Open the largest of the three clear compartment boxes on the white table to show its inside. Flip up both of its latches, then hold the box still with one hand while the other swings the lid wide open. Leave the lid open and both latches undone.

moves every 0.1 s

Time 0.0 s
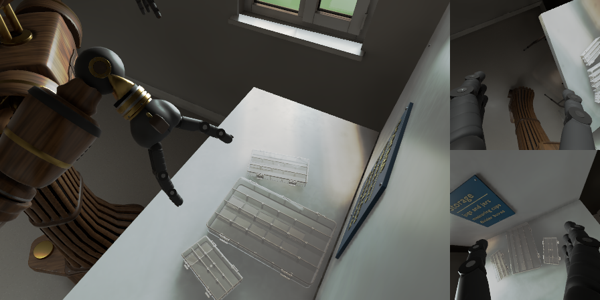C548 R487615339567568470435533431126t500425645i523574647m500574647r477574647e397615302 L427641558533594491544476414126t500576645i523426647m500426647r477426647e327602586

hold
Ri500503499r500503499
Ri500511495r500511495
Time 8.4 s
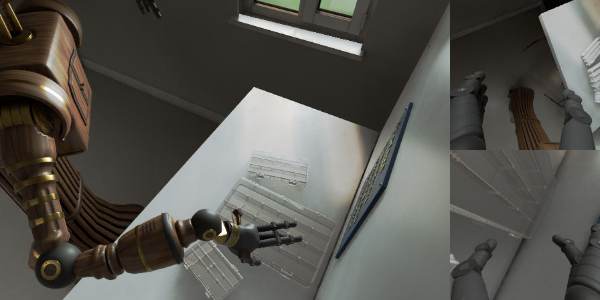C548 R532711339575566500565426519093t500442645i523603629m500553647r477603629e405678317 L427641558533594491544476414126t500576645i523426647m500426647r477426647e327603586

R513513490500500495500t500509499m500488500
R511513491500500495500t500508500m500489500
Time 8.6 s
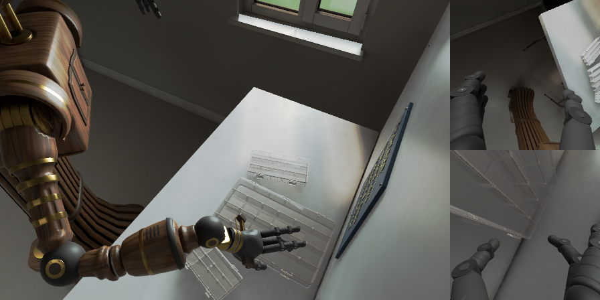C548 R535714337577564501562424519081t500447645i523603629m500546647r477603629e406680319 L427641558533594491544476414126t500576645i523426647m500426647r477426647e327603586

R510512491501500496500t500507500
R509512491500500497500t500507500m500495500
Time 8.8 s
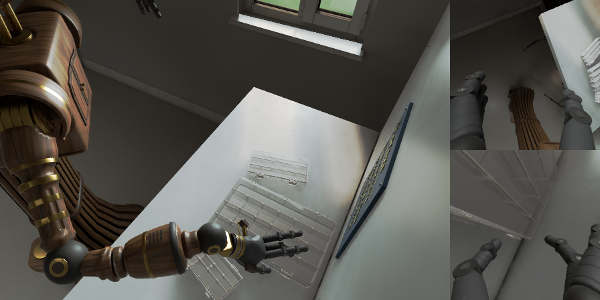C548 R537717335579562501560423519073t500451645i523603629m500541647r477603629e406682321 L427641558533594491544476414126t500576645i523426647m500426647r477426647e327603586

R507513492500500497500t500508500m500492500
R506514493t500509500m500488500
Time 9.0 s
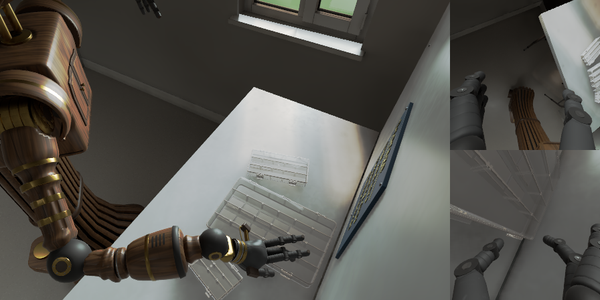C548 R539720333580560501559422519064t500455645i523603629m500537647r477603629e407684323 L427641558533594491544476414126t500576645i523426647m500426647r477426647e327603586

R505514494t500509500m500494500
R504513494t500511500m500495500
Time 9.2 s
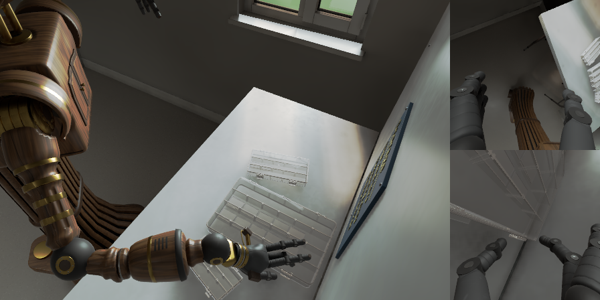C548 R540723332580560501559421519054t500460645i523603629m500532647r477603629e408686325 L427641558533594491544476414126t500576645i523426647m500426647r477426647e327603586

R503513495t500502500m500495499
R502511497t500510498i500496503m500481495r500496503
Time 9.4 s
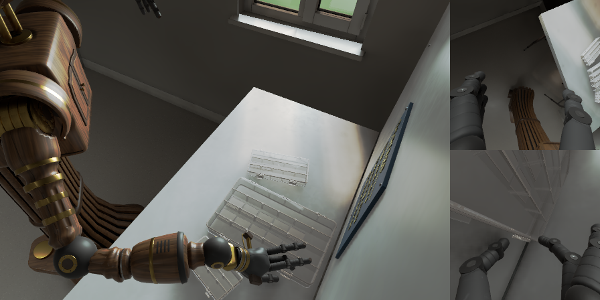C548 R541726331580560501559421519048t500463645i523602629m500529646r477602629e408687326 L427641558533594491544476414126t500576645i523426647m500426647r477426647e327603586

R501509499t500503500i500501500m500499500r500501500
R500505500t500505500i500501499r500501499
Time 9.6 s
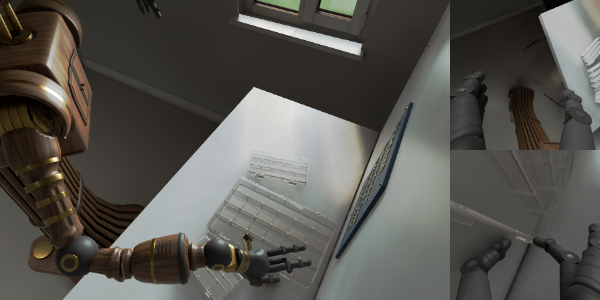C548 R541728330580560501559421519038t500468644i523601630m500523645r477601630e409688327 L427641558533594491544476414126t500576645i523426647m500426647r477426647e327603586

R500501500m500508502
hold
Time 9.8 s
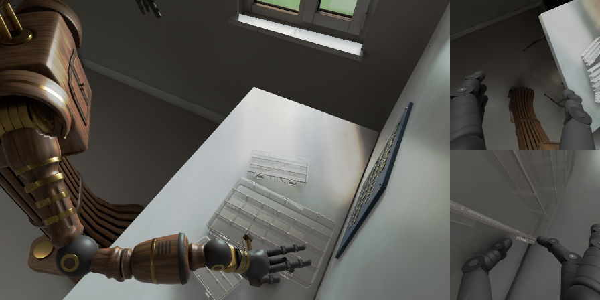C548 R541728330580560501559421519042t500469645i523602629m500529646r477602629e409688327 L427641558533594491544476414126t500576645i523426647m500426647r477426647e327603586

Rt500501500
hold
R502500503499501500500
R505499506499502499500
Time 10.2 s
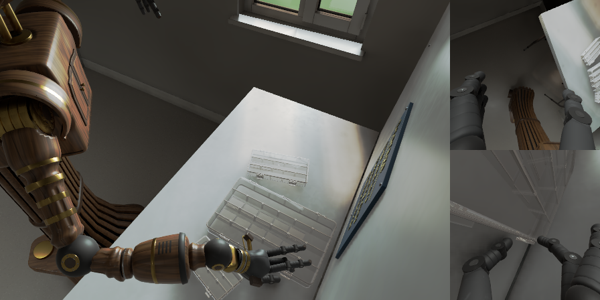C548 R541728331580560500559422519042t500469645i523603629m500529646r477603629e409689328 L427641558533594491544476414126t500576645i523426647m500426647r477426647e327603586

R505499507499502499500
R504500506499502500500t500504500m500496500
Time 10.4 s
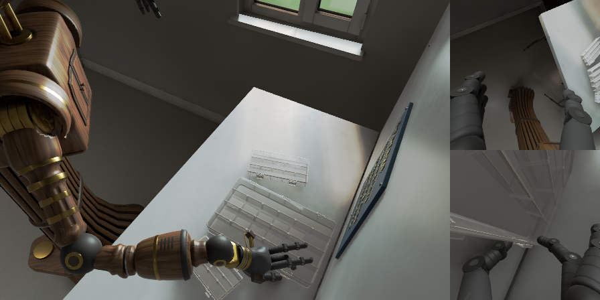C548 R543728332580559498559421519042t500469645i523603629m500529646r477603629e410690330 L427641558533594491544476414126t500576645i523426647m500426647r477426647e327603586

R502501504t500508500m500493500
Rt500508498i500498502m500488497r500498502
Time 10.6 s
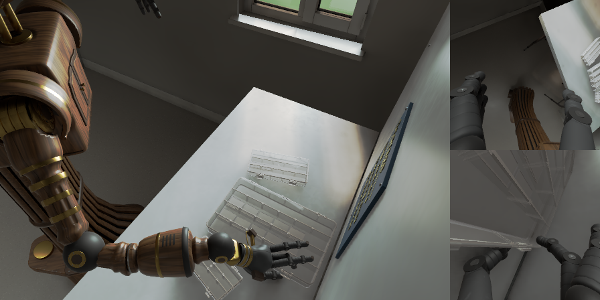C548 R543728333580560497559421519036t500472645i523603629m500526646r477603629e411691331 L427641558532594491544476414126t500576645i523426647m500426647r477426647e327603586

R500501500t500519494i500496504m500473490r500496504
R500501500t500526489i500494505m500462481r500494505
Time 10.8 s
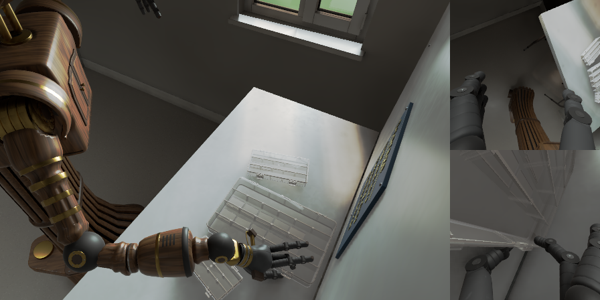C548 R543728333580559497559421519031t500475644i523601630m500523646r477601630e411691332 L427641558533594491544476414126t500576645i523426647m500426647r477426647e327603586

Rt500520493i500494505m500470488r500494505
Rt500518493i500494505m500471488r500494505
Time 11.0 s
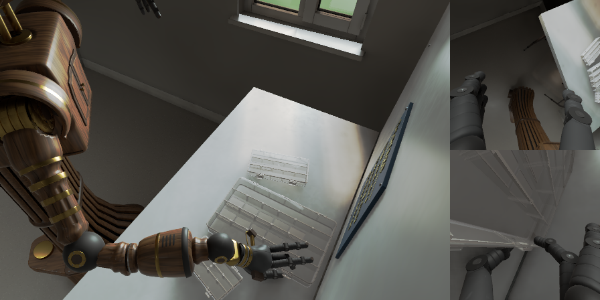C548 R543728333581559497558421518029t500476644i523597634m500523646r477597634e410691331 L427641558533594491544476414126t500576645i523426647m500426647r477426647e327603586

R500502500497500503500t500521492i500494505m500467485r500494505
R500502499494500505500t500524490i500493505m500463481r500493505
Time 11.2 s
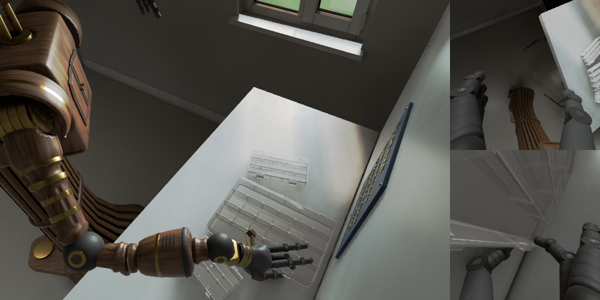C548 R543728333581559497559421519030t500476644i523594636m500523646r477594636e411692332 L427641558533594491544476414126t500576645i523426647m500426647r477426647e327603586

R500502499493500505500t500527488m500459478
R500503499493500506500t500529487m500458477
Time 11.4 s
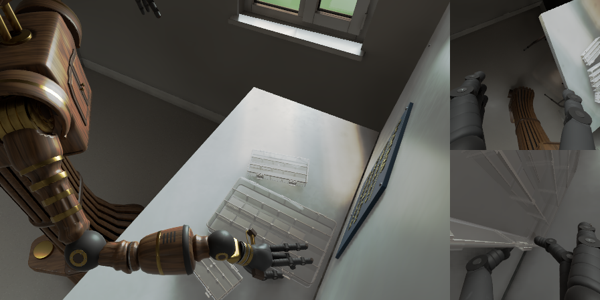C548 R543728333580560494560423523030t500475644i523590639m500523646r477590639e411692333 L427641558533594491544476414126t500576645i523426647m500426647r477426647e327603586

R499503499492500507500i500497502r500497502
R499503499492500508500i500496502r500496502
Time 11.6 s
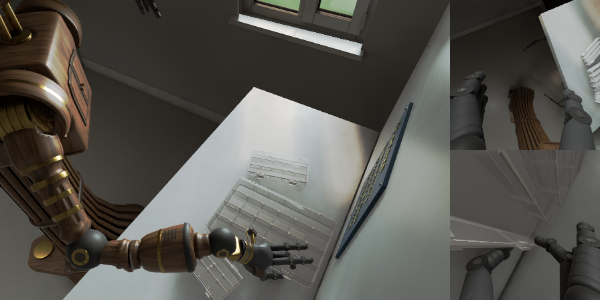C548 R543728333578562491561425526031t500475644i523589640m500524646r477589640e412692334 L427641558533594491544476414126t500576645i523426647m500426647r477426647e327603586

R500503499492500508500
R500503499493500507500t500528487i500499501r500499501
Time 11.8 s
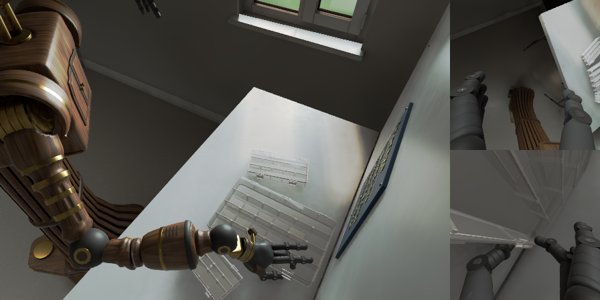C548 R543727333577563488563429530020t500481643i523585642m500519644r477585642e413693335 L427641558533594491544476414126t500576645i523426647m500426647r477426647e327603586

R500504498499503504500t500516493i500505497m500471486r500505497
R500504495505505500500t500496501i500511493m500495499r500511493
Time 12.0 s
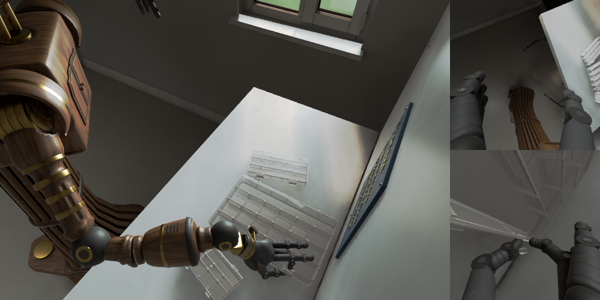C548 R543726333576564486564429530009t500488641i523588641m500514642r477588641e414693335 L427641559533594491544476414126t500576645i523426647m500426647r477426647e327603586

R500502493507505497500t500486504i500510492m500510504r500510492
R500499492508506496500t500484505i500511492m500513505r500511492
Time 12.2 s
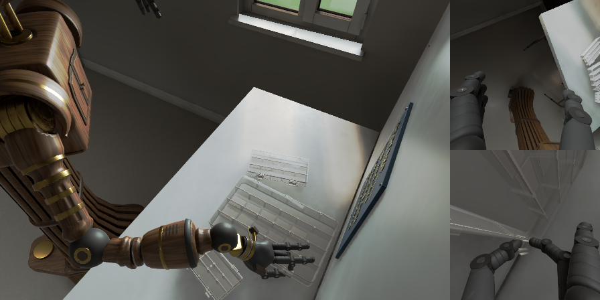C548 R543726332577562487563426524014t500484642i523592638m500515643r477592638e413692334 L427641558532594491544476414126t500576645i523426647m500426647r477426647e327603586

R501495494509506495500t500486504m500514505
R501492497508505494500t500494502m500507502
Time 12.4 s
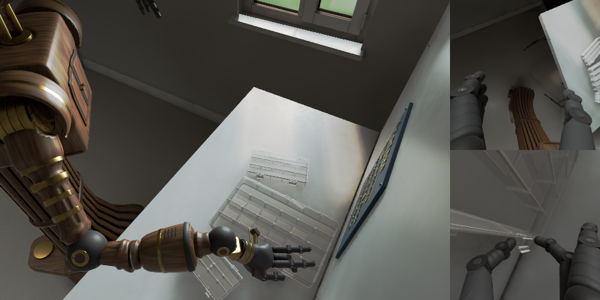C548 R543725331579560488561422515034t500474645i523596635m500525647r477596635e412692332 L427641558532594491544476413126t500576645i523426647m500426647r477426647e327603586

R500492497508505493500t500498500m500501500
R501493497508505494500i500504496r500504496
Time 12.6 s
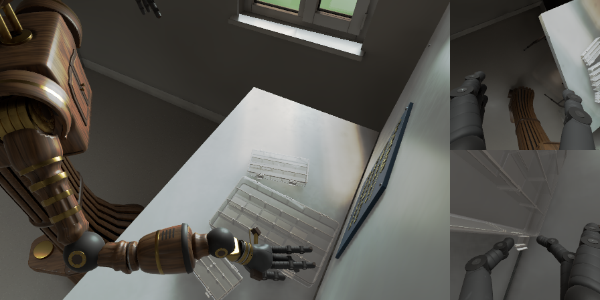C548 R544724330582556488557418508038t500472645i523598633m500528647r477598633e410691331 L427641558532594491544476414126t500576645i523426647m500426647r477426647e327603586

R501496498505503496500
hold
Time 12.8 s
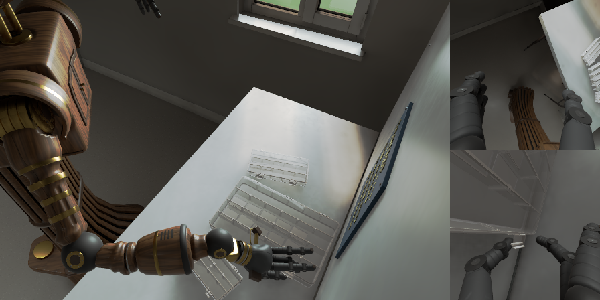C548 R544723330583554488555417504037t500472645i523598633m500527647r477598633e410691330 L427641558533594491544476414126t500576645i523426647m500426647r477426647e327603586

Ri500502498m500499500r500502498
hold
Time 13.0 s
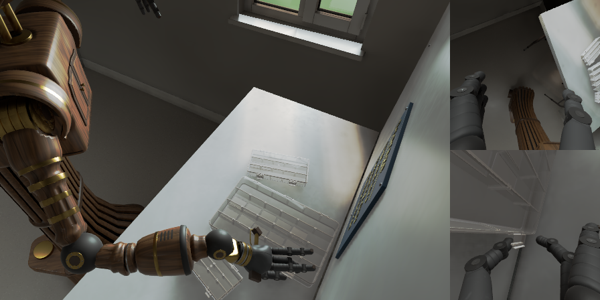C548 R544723329584554488554416503037t500472645i523597634m500527647r477597634e410691330 L427641558532594491544476414126t500576645i523426647m500426647r477426647e327603586

R498500500 L500501500t500496500i500504500m500504500r500504500
R493501503499502500500 L503504497497500499500t500488500i500512500m500512500r500512500
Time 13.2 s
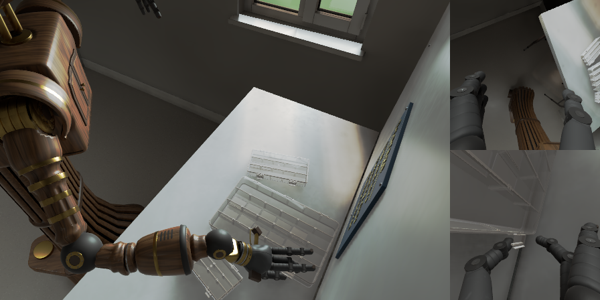C548 R544723330583554488554416503036t500472645i523596635m500526647r477596635e409691330 L427641558533594491544476414126t500575645i523427647m500427647r477427647e327603586

R487502505498504500500 L505508493493499499500t500488500i500512500m500512500r500512500
R484502507498505500500 L506510493491499499500t500490500i500511500m500511500r500511500
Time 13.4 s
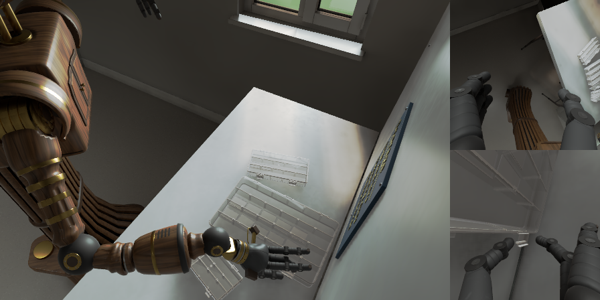C548 R541723330583554485555416503036t500472645i523596635m500526647r477596635e407692330 L428643556533593486545472415111t500566645i523437647m500437647r477437647e329608588

R483502508498505499500 L507510494492500498500t500493500i500511500m500511500r500511500
R476505514499508498500 L511513490489499498500t500494500i500511500m500511500r500511500e523559511
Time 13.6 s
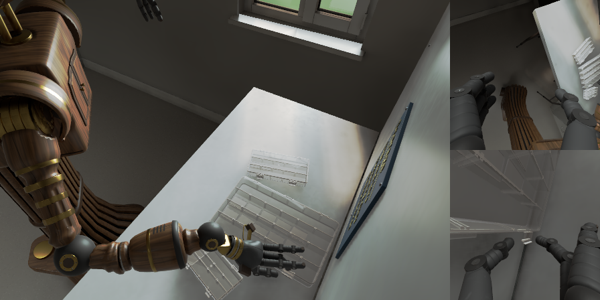C548 R537724332583553481554416502036t500472645i523596635m500526647r477596635e404693329 L430645555534592481544466417101t500562646i523443647m500443647r477443647e333619591

R466509521500514496500 L516517483485499498500t500494500i500511500m500511500r500511500e519544506
R462509523499515495500 L519518481484499498500t500493500i500511500m500511500r500511500e518541502
